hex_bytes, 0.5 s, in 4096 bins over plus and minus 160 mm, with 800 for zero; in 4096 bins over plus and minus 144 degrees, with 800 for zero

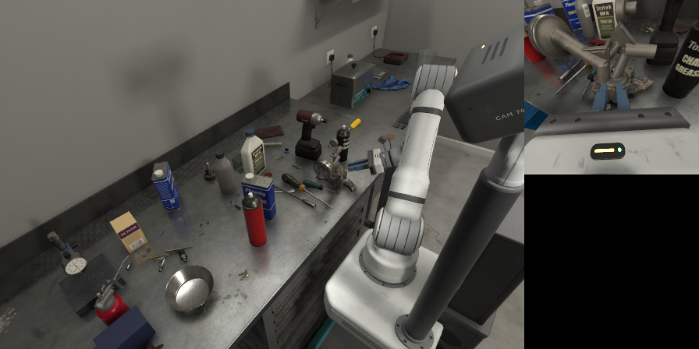R 294 776 936, -90 38 21, 25 5 97, 15. Base. Camera 853, -6 64 77, 100 10 0

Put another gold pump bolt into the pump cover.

C6172E4BD8057FC7F3DCE800800800
